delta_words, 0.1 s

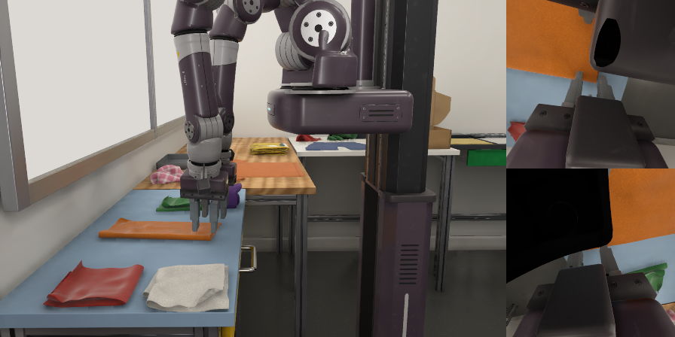R -97 302 997, -6 100 -2, -99 -6 10, 34. L -110 301 899, -4 98 18, 99 6 -9, 30. Base. Camera 1136, 0 19 98, 100 1 0

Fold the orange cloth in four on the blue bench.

R down 8 near 3 tipaway 0 L right 1 down 7 tipaway 0 B500500500
